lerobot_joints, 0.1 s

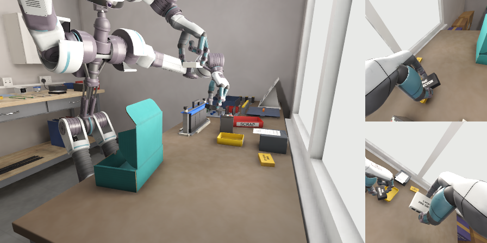R joints 153 29 -111 122 80 -63 81, 608 59 386, 0 0 -100, 96 27 0, 33, tips 21 21 153, 22 93 155, 9 55 79. L joints 67 71 -44 123 79 -59 25, 607 253 186, -12 -23 -96, -90 43 1, 21, tips 22 -30 153, 23 -86 155, 9 -56 78. Torso joints 471. Base. Camera 1063 -643 364, -57 78 -26, 81 59 0
{"right_j1.pos": 152.6, "right_j2.pos": 28.9, "right_j3.pos": -111.0, "right_j4.pos": 121.6, "right_j5.pos": 80.5, "right_j6.pos": -62.8, "right_j7.pos": 81.3, "right_grip.pos": 27, "right_thumb_x.pos": 21.2, "right_thumb_y.pos": 20.7, "right_thumb_z.pos": 153.0, "right_index_x.pos": 21.6, "right_index_y.pos": 92.5, "right_index_z.pos": 154.6, "right_middle_x.pos": 9.1, "right_middle_y.pos": 55.1, "right_middle_z.pos": 78.7, "left_j1.pos": 66.9, "left_j2.pos": 71.4, "left_j3.pos": -44.0, "left_j4.pos": 122.9, "left_j5.pos": 78.8, "left_j6.pos": -58.7, "left_j7.pos": 24.8, "left_grip.pos": 17, "left_thumb_x.pos": 22.4, "left_thumb_y.pos": -29.6, "left_thumb_z.pos": 153.3, "left_index_x.pos": 22.7, "left_index_y.pos": -85.6, "left_index_z.pos": 154.8, "left_middle_x.pos": 8.6, "left_middle_y.pos": -55.8, "left_middle_z.pos": 78.3, "t1.pos": 471.3, "forward.pos": 0.0, "left.pos": 0.0, "turn_left.pos": 0.0}

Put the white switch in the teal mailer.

{"right_j1.pos": 152.7, "right_j2.pos": 29.0, "right_j3.pos": -111.0, "right_j4.pos": 121.7, "right_j5.pos": 80.5, "right_j6.pos": -62.8, "right_j7.pos": 81.3, "right_grip.pos": 15, "right_thumb_x.pos": 21.4, "right_thumb_y.pos": 28.3, "right_thumb_z.pos": 152.1, "right_index_x.pos": 22.0, "right_index_y.pos": 85.1, "right_index_z.pos": 153.5, "right_middle_x.pos": 9.1, "right_middle_y.pos": 55.1, "right_middle_z.pos": 78.7, "left_j1.pos": 67.0, "left_j2.pos": 71.4, "left_j3.pos": -44.0, "left_j4.pos": 123.0, "left_j5.pos": 78.7, "left_j6.pos": -58.7, "left_j7.pos": 25.0, "left_grip.pos": 5, "left_thumb_x.pos": 22.5, "left_thumb_y.pos": -37.2, "left_thumb_z.pos": 152.0, "left_index_x.pos": 23.6, "left_index_y.pos": -78.6, "left_index_z.pos": 153.6, "left_middle_x.pos": 8.6, "left_middle_y.pos": -55.8, "left_middle_z.pos": 78.2, "t1.pos": 471.3, "forward.pos": -5.9, "left.pos": -16.3, "turn_left.pos": 0.2}
